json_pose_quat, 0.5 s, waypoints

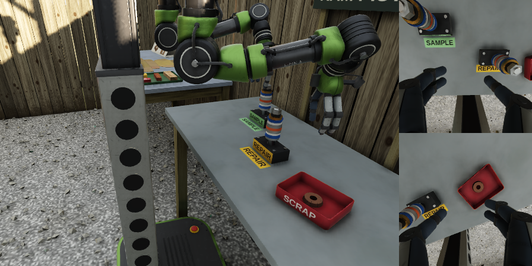R 395 -274 228, 0 -2 -100, -25 -97 2, 69, tips 0 -44 146, 12 43 146, -12 42 147. L 394 74 247, 0 -1 -100, -1 -100 1, 69, tips 0 43 145, 12 -43 146, -12 -43 147. Base. Camera -107 -807 520, 25 86 -45, 96 -27 2
{"right": {"position": [0.395, -0.274, 0.228], "rotation": [0.009, 0.992, -0.128, 0.000], "gripper": 0.069, "thumb": [0.000, -0.044, 0.146], "index": [0.012, 0.043, 0.146], "middle": [-0.012, 0.042, 0.147]}, "left": {"position": [0.394, 0.074, 0.247], "rotation": [0.004, 1.000, -0.007, 0.000], "gripper": 0.069, "thumb": [0.000, 0.043, 0.145], "index": [0.012, -0.043, 0.146], "middle": [-0.012, -0.043, 0.147]}, "base": [0.000, 0.000, 0.000]}

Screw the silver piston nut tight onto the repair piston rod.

{"right": {"position": [0.395, -0.274, 0.227], "rotation": [0.006, 0.992, -0.128, 0.002], "index": [0.012, 0.043, 0.147], "middle": [-0.012, 0.043, 0.147]}, "left": {"position": [0.395, 0.078, 0.248], "rotation": [-0.003, 1.000, -0.007, -0.001], "index": [0.012, -0.042, 0.146]}}
